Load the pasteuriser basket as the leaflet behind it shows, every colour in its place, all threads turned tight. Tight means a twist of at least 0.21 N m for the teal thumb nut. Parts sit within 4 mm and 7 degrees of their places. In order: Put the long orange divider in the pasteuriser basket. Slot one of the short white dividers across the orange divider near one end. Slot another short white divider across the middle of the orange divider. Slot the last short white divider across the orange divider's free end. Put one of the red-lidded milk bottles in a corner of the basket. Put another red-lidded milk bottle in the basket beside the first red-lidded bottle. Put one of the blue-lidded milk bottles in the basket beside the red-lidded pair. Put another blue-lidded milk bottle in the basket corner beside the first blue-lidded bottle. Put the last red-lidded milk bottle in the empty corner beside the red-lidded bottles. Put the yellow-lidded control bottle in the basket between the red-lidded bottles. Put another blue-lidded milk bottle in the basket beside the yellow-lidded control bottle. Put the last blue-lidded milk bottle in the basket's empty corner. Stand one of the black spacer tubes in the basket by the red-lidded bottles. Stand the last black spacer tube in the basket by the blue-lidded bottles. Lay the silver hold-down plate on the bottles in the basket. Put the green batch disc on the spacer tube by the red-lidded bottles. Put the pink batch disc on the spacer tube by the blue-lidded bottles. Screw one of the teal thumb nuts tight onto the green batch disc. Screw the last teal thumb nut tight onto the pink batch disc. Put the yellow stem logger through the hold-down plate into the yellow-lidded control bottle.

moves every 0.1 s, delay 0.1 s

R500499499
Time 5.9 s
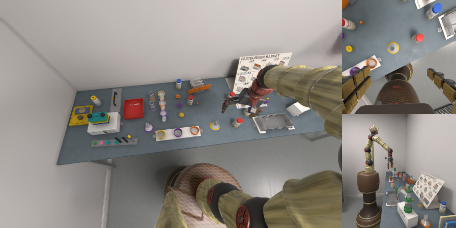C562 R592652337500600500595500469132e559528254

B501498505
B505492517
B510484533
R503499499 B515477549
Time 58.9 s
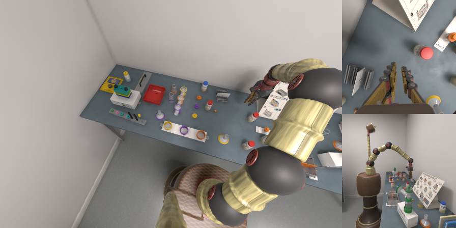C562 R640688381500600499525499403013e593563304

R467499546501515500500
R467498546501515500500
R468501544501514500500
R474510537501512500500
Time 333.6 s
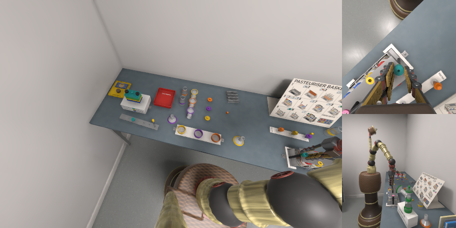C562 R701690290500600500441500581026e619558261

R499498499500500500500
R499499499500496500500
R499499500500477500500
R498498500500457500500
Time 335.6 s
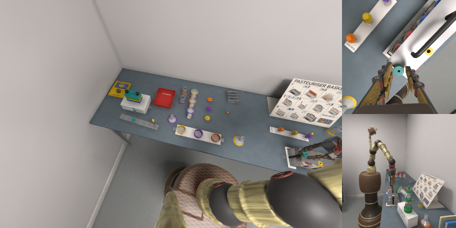C562 R701689290500600501559500419034e620559261

R498498499500442499500
R499498499499443499500
R499498499499443500500
R499499500500442500500
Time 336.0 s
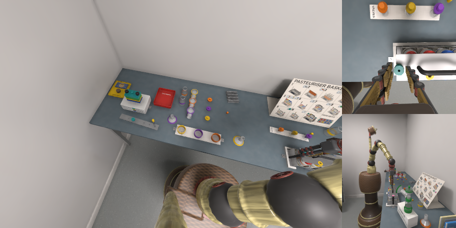C562 R701689290501600500599499488034e619558261

R499498500500442500500
R498498499500443499500
R498498499500443499500
R498498499500443500500
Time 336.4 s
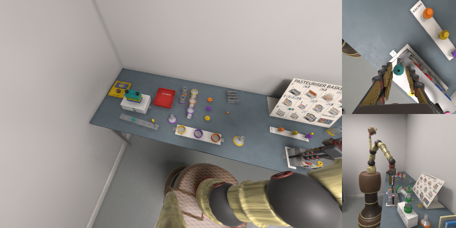C562 R701689290501600500577499564034e619558261

R499498500500442500500
R500498500500446500500
R499499499500465500500
R498498499500486499500
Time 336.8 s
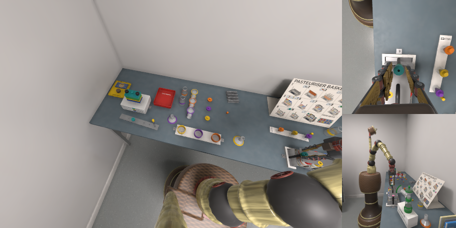C562 R701689290500600500508500600034e620559261

R498498499
R498497499500500500489
R499498499
hold
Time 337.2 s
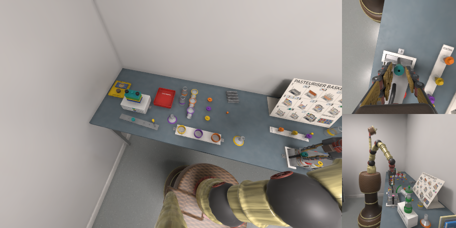C562 R701689290501600500496500600034e620558261

hold
hold
hold
hold
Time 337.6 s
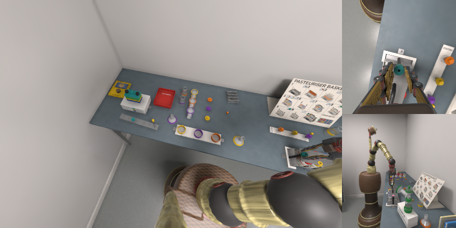C562 R701689290500600500496500600027e620559261

hold
hold
hold
R499498499500523500504
R499498499500545500500
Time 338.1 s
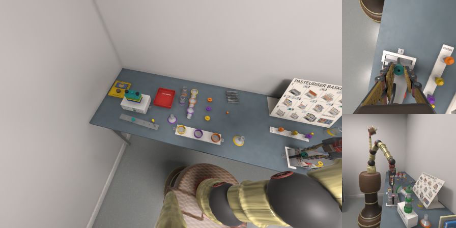C562 R701689290500600500498500600026e619559261

R499498499500557500500
R499498499500557500500
R499498500500558500500
R499498500500558500500
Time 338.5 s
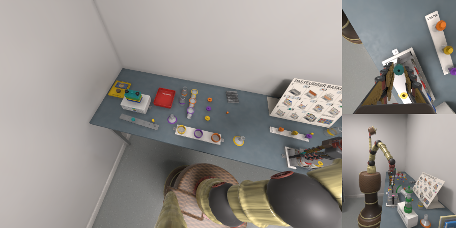C562 R701690290500600500569500572026e620559261

R499498500501558500500
R499498500501557500500
R499498500501557500500
R499498500500558500500
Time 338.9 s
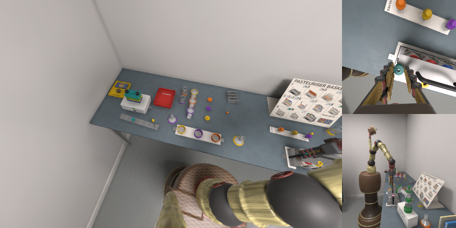C562 R701690290500600500600500499026e620559261

R499497500500558500500
R499497500501558500500
R499497500501557500500
R500497500501557500500
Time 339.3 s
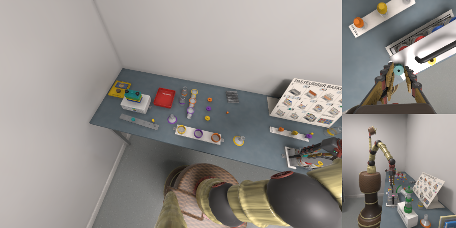C562 R701690290500600500560500420026e620559261

R500497500501558500500
R500497500501558499500
R500497500500558499500
R500497500500557499500
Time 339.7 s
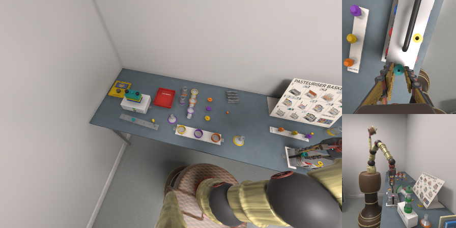C562 R701690290500600500483500401025e620559261

R500497500500558500500
R500497499501558500500
R500497499501558499500
R500497499500557499500
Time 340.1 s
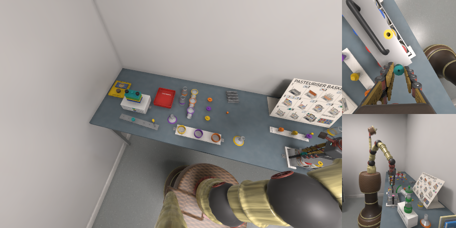C562 R701690290500600501423500436025e620559261

R500497499500557499500
R500497499500558499500
R500497499500558500500
R500497499500558500507
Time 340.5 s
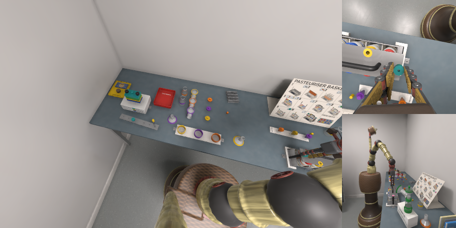C562 R701690290500600500401500512025e620559261

R499497499500557500500
R499497499500554499510
R499497499500535499508
R499497499500514500500
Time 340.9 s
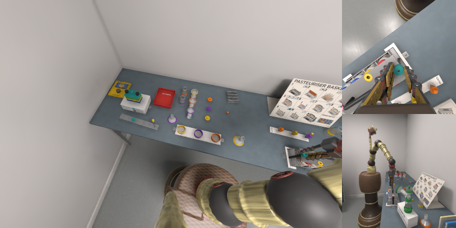C562 R701690290501600500437500578028e620559261

hold
R499499500500496500500
R498499500500478500500
R498498499500457500500
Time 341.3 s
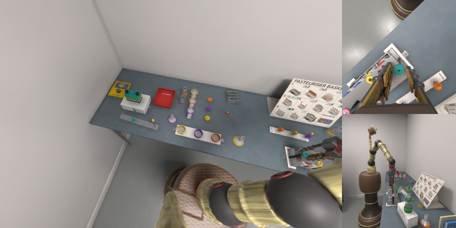C562 R701690290500600500438500578034e620559261

R498498499500445500500
R499498499500442499500
R499498499500442499500
R499498499500443500500
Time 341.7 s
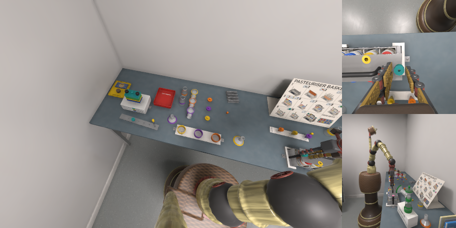C562 R701690290501600500401501513034e619559261

R499498499500443500500
R499498499500443500500
R498498499500442500500
R498498499500442500500
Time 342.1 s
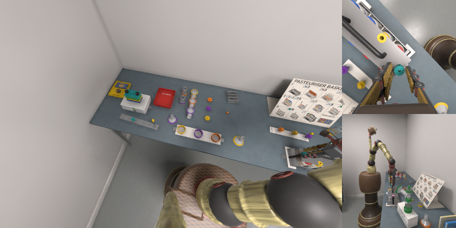C562 R701689290500600500422501438034e620559261

R498498499500442499500
R499498499500443499500
R499498500499443500500
R499498500499443500500
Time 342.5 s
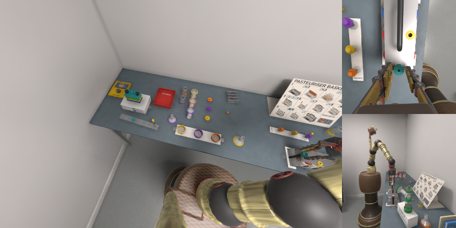C562 R701689290501600501492501400034e619558261

R499498500500442500500
R498498499500442500500
R499498499500443499500
R499498499500443499500
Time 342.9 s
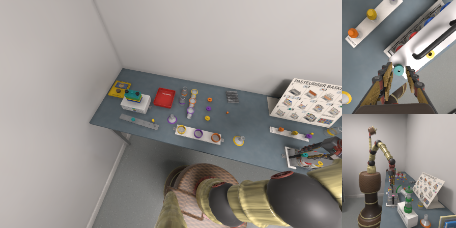C562 R701689290500600500567500426034e620559261

R499498499500443500500
R498498499500442500500
R499498499500442500500
R498498499500443499500
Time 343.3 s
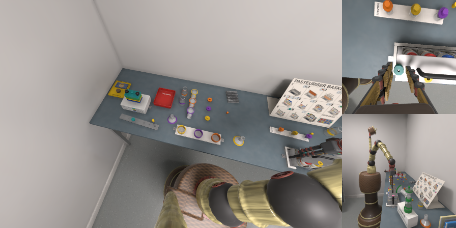C562 R701689290500600501600500498034e620559261

R499498500500443499500
R498498500499442499500
R499498500499442500500
R499498499500443500500
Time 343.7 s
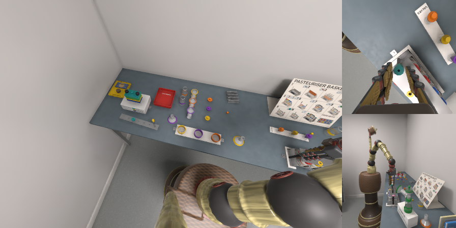C562 R701689290501600500570500571034e619558261

R499499499500443500500
R498498499500446499500
R498498499500465500500
R498498500500486500500
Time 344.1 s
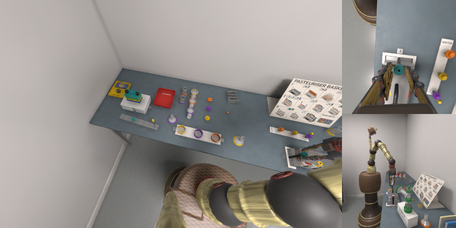C562 R701689290501600500501500600034e619559261

R499498499
R499498499500500500489
R499498499
hold
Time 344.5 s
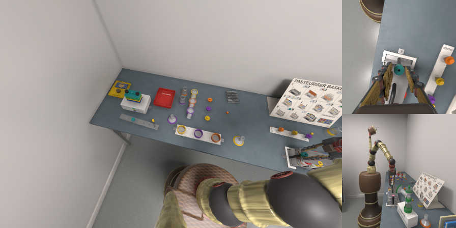C562 R701689290500600500496500600034e620559261

hold
hold
hold
hold
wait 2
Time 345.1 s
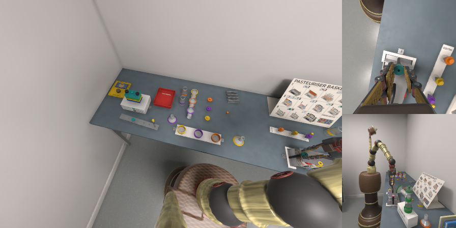C562 R701689290500600500496500600026e620559261

R498498499500523500504
R499498499500545500500
R499498499500557500500
R499498499501557500500
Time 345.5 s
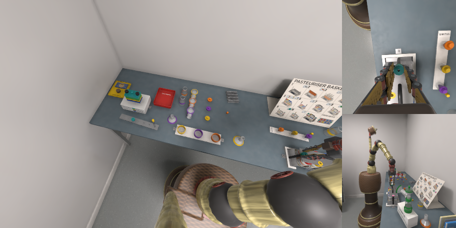C562 R701689290500600500535500594026e620559261

R498498499501558500500
R498498499500558500500
R499498500500557500500
R499498500500557500500
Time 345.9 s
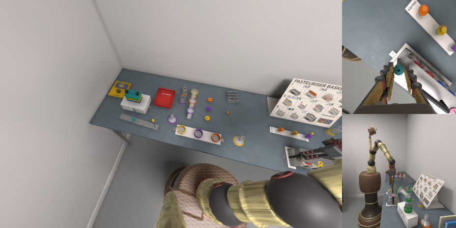C562 R701690290500600500592500538025e619559261

R499498500501558500500
R499498500501558500500
R499498500501557500500
R499497500500557500500
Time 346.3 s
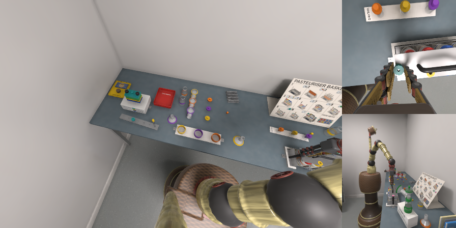C562 R701690290501600500591500459025e620559261

R499497500500558500500
R499497500501558500500
R499497500501557499500
R499497500501557499500
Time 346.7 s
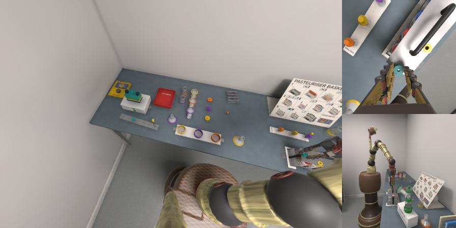C562 R701690290500600500533500406025e620559261

R500497500501558500500
R500497500501558500500
R500497499501558500500
R500497499501557499500
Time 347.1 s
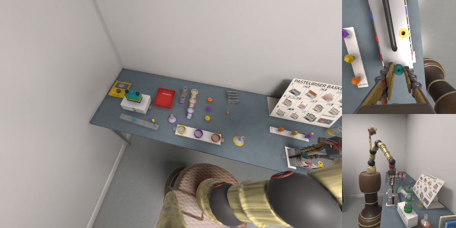C562 R701690290500600500454500411025e620559261

R500497499500557499500
R500497499500558499500
R500497499500558500500
R500497499501558500500
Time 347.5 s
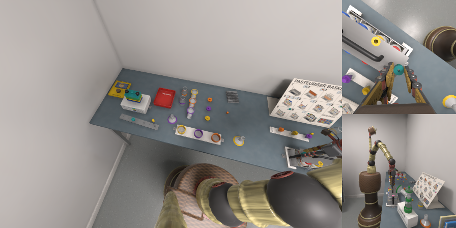C562 R701690290500600500404500472025e620559261

R499497499500558499500
R499498499500495500506
hold
hold
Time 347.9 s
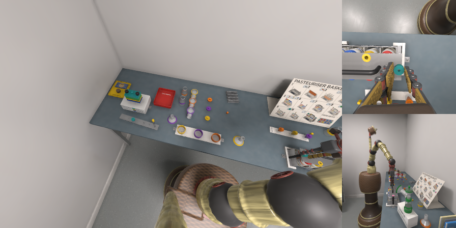C562 R701690290500600500400500507026e620559261

hold
hold
R498498499500511500504
R498498499500522500500
